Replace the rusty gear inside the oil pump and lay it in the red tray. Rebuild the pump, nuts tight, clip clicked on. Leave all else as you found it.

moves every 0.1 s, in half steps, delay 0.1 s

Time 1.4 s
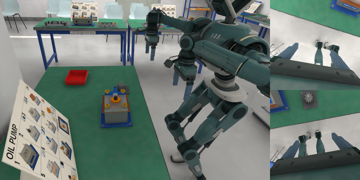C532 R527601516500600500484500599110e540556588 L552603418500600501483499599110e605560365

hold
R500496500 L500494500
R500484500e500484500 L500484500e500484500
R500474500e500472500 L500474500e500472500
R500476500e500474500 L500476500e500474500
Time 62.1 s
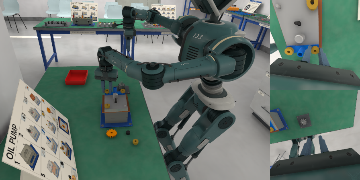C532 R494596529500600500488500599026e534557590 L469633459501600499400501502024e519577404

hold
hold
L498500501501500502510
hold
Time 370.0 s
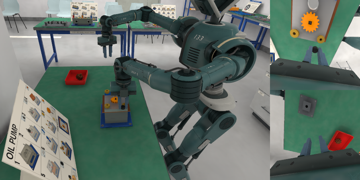C532 R462610532500600500419500441027e521551576 L489628427501600500599499512019e533564370

L461480568
L473498549
L485516526
L494520508
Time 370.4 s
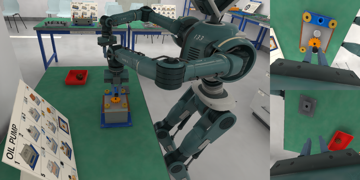C532 R462610532500600500419500441027e521551576 L481625440500600500599500512019e527564380

hold
hold
hold
L502502499
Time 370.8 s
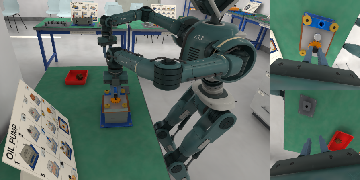C532 R462610532500600500419500441027e521551576 L481627440500600500599500512019e527564380

L500504500
L500506500
L500508500
L500510500
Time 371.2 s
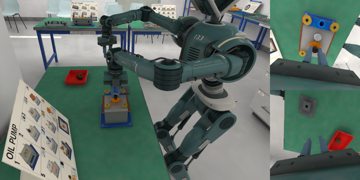C532 R462610532500600500419500441027e521551576 L481628440500600500599500512019e527565380

L500510500
L500508500
hold
hold
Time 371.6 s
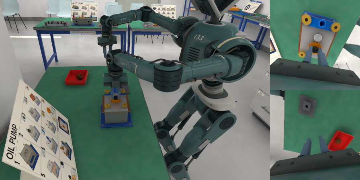C532 R462610532500600500419500441027e521551576 L481630440500600500599500512019e527566380

hold
L500504500
L500510500
L500514500
L500518500
L500522500
L500524500
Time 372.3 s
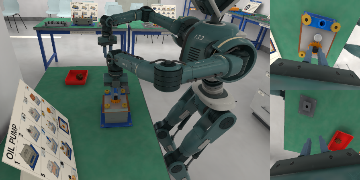C532 R462610532500600500419500441027e521551576 L481630440500600500599500512019e527566380

L500524500
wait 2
L500516500
L500510500
L500502500
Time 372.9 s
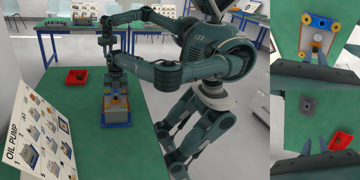C532 R462610532500600500419500441027e521551576 L481630440500600500599500512019e527566380

L500498500
L500494500
L500492500
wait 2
L498492501498500501540
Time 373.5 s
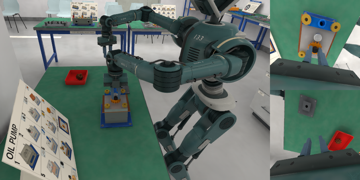C532 R462610532500600500419500441027e521551576 L481630440500600500599500512019e527566380

L500492500498500501540
L500494500500500500540
L502502499502500499540
hold
